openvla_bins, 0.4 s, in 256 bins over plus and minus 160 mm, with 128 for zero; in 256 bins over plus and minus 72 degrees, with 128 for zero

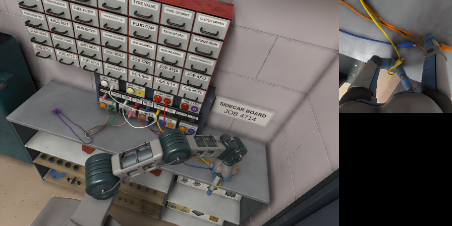R 241 317 1054, -11 67 73, 82 48 -32, 6, tips 0 -13 157, 100 0 155, 0 13 157, -97 0 156. Base. Camera 1644, 14 -70 -70

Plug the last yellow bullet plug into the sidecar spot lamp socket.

127 129 127 156 145 117 0 128 123 132 126 128 128 128 136 133 127 128 128 128 128 128
